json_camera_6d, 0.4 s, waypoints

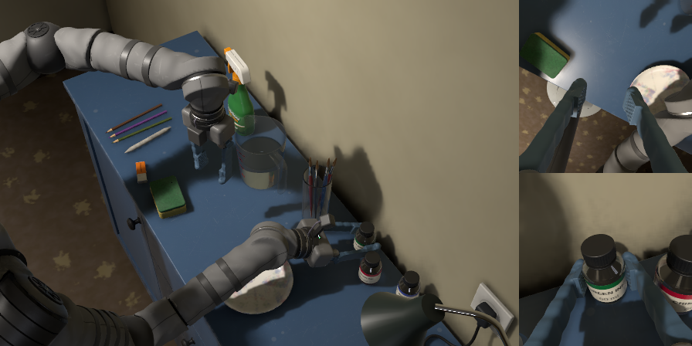R 238 147 1558, 88 -1 47, 33 73 -60, 41. L -96 -10 1464, 1 64 77, 79 46 -40, 48. Camera 2131, -2 -64 -77
{"right": {"position": [0.238, 0.147, 1.558], "rotation": [0.341, -0.686, -0.643, 0.329, 0.728, -0.602], "gripper": 0.041}, "left": {"position": [-0.096, -0.010, 1.464], "rotation": [0.608, -0.617, 0.499, 0.794, 0.462, -0.396], "gripper": 0.048}}

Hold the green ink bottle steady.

{"right": {"position": [0.238, 0.147, 1.558], "rotation": [0.341, -0.687, -0.642, 0.330, 0.727, -0.602], "gripper": 0.031}, "left": {"position": [-0.097, -0.010, 1.465], "rotation": [0.608, -0.617, 0.499, 0.794, 0.462, -0.396], "gripper": 0.048}}
